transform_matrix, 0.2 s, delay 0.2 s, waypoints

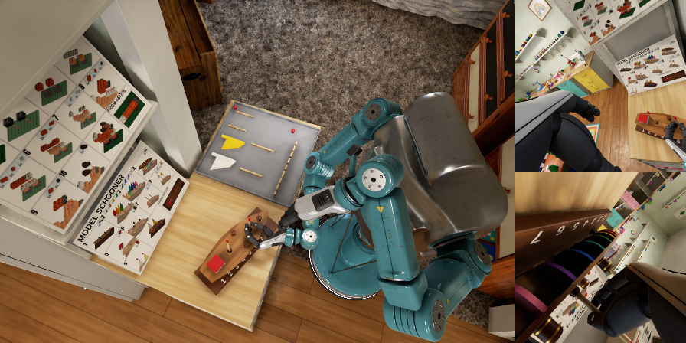R 555 -87 136, 55 -84 1, 84 55 -4, 1, tips 14 38 124, 21 54 125, 4 53 126. L 448 70 571, 0 0 -100, -100 0 0, 96, tips 15 12 123, 21 -106 124, 4 -106 125. Base. Camera 621 282 1273, -12 -45 -88, -97 26 0
right matrix: -0.031 0.835 0.549 0.555 -0.030 0.548 -0.836 -0.087 -0.999 -0.042 0.008 0.136; gripper: 0.001; thumb: 0.014 0.038 0.124; index: 0.021 0.054 0.125; middle: 0.004 0.053 0.126
left matrix: 0.001 -1.000 -0.003 0.448 -1.000 -0.001 -0.001 0.070 0.001 0.003 -1.000 0.571; gripper: 0.096; thumb: 0.015 0.012 0.123; index: 0.021 -0.106 0.124; middle: 0.004 -0.106 0.125
base: 0.000 0.000 0.000

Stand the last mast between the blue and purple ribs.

right matrix: -0.029 0.835 0.550 0.555 -0.021 0.550 -0.835 -0.087 -0.999 -0.036 0.002 0.135; gripper: 0.003; thumb: 0.014 0.036 0.124; index: 0.022 0.056 0.125; middle: 0.004 0.055 0.126
left matrix: 0.001 -1.000 -0.001 0.447 -1.000 -0.001 0.001 0.070 -0.001 0.001 -1.000 0.572
